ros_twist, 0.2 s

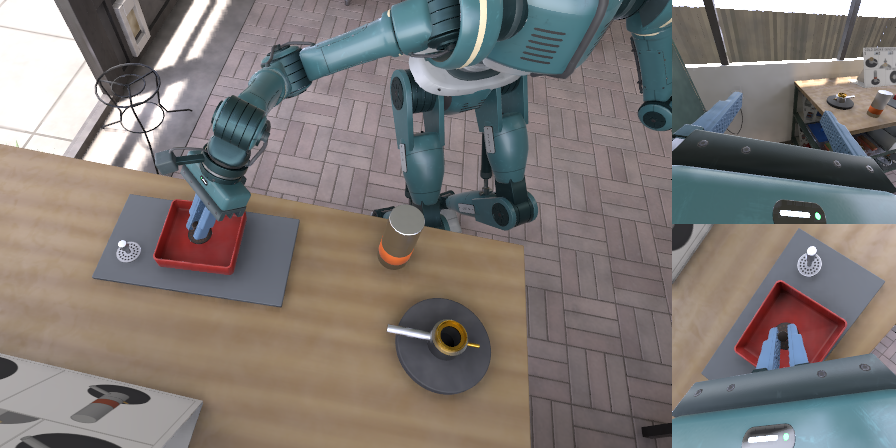R 236 -723 862, 18 -49 -85, -94 -35 0, 12. L 423 183 1065, 72 -69 -7, -69 -69 -22, 110. Base. Camera 636 -658 1504, -46 21 -86, 32 95 6

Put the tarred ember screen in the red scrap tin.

right_twist: {linear: {x: 0.006, y: 0.005, z: -0.088}, angular: {x: 0.00, y: 0.00, z: 0.00}}
right_gripper: {position: 0.000}
left_twist: {linear: {x: 0.000, y: 0.000, z: 0.000}, angular: {x: 0.00, y: 0.00, z: 0.00}}
left_gripper: {position: 0.110}
cmd_vel: {linear: {x: 0.000, y: 0.000}, angular: {z: 0.00}}
